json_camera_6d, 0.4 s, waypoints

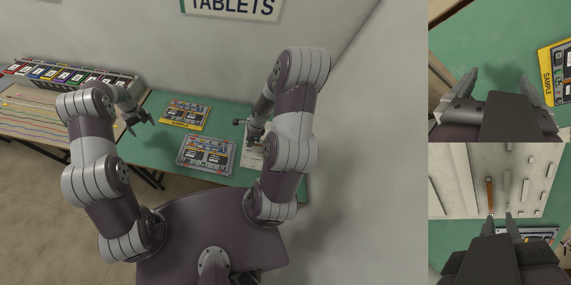R 179 -3 776, -1 53 85, -5 85 -53, 28. L -363 -73 782, 0 52 86, 75 -57 34, 94. Base. Camera 715, 0 -52 -85
{"right": {"position": [0.179, -0.003, 0.776], "rotation": [0.999, 0.050, -0.017, -0.051, 0.848, -0.527], "gripper": 0.028}, "left": {"position": [-0.363, -0.073, 0.782], "rotation": [-0.666, -0.639, 0.385, 0.746, -0.572, 0.342], "gripper": 0.094}, "base": [0.000, 0.000, 0.000]}

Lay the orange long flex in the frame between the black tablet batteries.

{"right": {"position": [0.217, -0.009, 0.791], "rotation": [0.972, 0.200, -0.120, -0.233, 0.827, -0.511], "gripper": 0.029}, "left": {"position": [-0.363, -0.073, 0.782], "rotation": [-0.666, -0.639, 0.385, 0.746, -0.571, 0.343], "gripper": 0.094}, "base": [0.000, 0.000, 0.001]}
